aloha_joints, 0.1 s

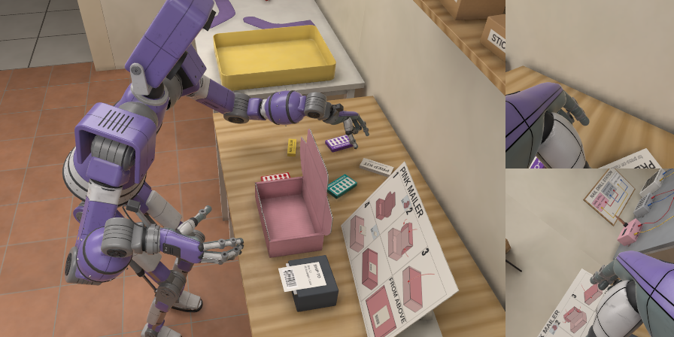R joints 15 35 58 135 -95 66 -106, 401 -348 1156, 59 80 -10, 80 -59 -7, 96, tips 15 -12 123, 21 106 124, 4 106 125, -13 107 122. L joints 56 32 -11 87 6 -68 93, 662 371 891, 59 -26 -76, -35 -93 4, 49, tips 15 -3 125, 15 -90 126, 6 -44 75, -10 -40 66. Torso joints 417. Base. Camera 667 -1017 1985, -20 71 -68, 96 26 -1
[0.974, 0.553, -0.194, 1.527, 0.107, -1.195, 1.621, 0.51, 0.015, -0.003, 0.125, 0.015, -0.090, 0.126, 0.006, -0.044, 0.075, -0.010, -0.040, 0.066, 0.263, 0.608, 1.018, 2.356, -1.659, 1.155, -1.845, 1.00, 0.015, -0.012, 0.123, 0.021, 0.106, 0.124, 0.004, 0.106, 0.125, -0.013, 0.107, 0.122, 0.417, 0.000, 0.000, 0.000]

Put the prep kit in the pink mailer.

[1.044, 0.497, -0.268, 1.396, 0.042, -1.185, 1.592, 0.51, 0.015, -0.003, 0.125, 0.015, -0.090, 0.126, 0.006, -0.044, 0.074, -0.010, -0.040, 0.066, 0.263, 0.608, 1.018, 2.355, -1.658, 1.155, -1.846, 1.00, 0.015, -0.012, 0.123, 0.021, 0.106, 0.124, 0.004, 0.106, 0.125, -0.013, 0.107, 0.122, 0.417, 0.000, 0.000, 0.000]
